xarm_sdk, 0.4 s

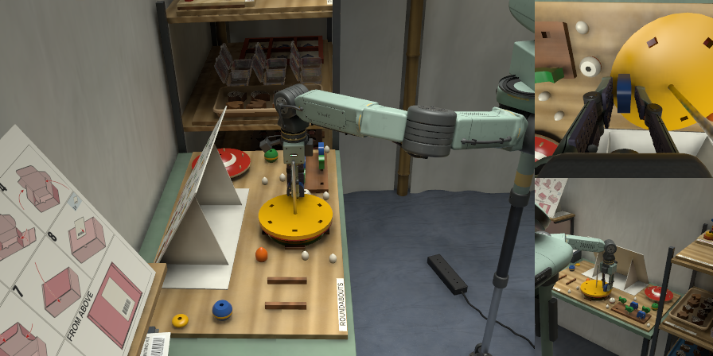R 756 -110 99, 0 -1 -100, 18 98 -1, 30. Base. Camera 935 1151 916, -7 -85 -53, -99 12 -6
arm.set_servo_cartesian([755.5, -110.0, 98.9, -179.2, 0.3, 169.8])
arm.set_gripper_position(212)
base.move(0.0, 0.0, 0.0)

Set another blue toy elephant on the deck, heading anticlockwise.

arm.set_servo_cartesian([751.3, -125.4, 140.5, -179.2, 0.3, 162.7])
base.move(0.0, 0.1, 0.0)
